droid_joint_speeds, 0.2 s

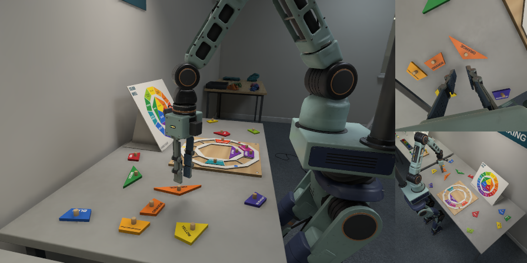R joints -23 33 1 116 -2 31 49, 426 173 91, 0 -1 -100, -40 -92 1, 32. Torso joints 376. Base. Camera 260 827 427, 18 -94 -29, -98 -20 4

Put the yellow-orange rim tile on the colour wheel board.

[-0.45, 0.38, -0.28, -0.64, 0.33, 0.26, 1.08, 0.77, 0.000, 0.000, 0.000, 0.00]
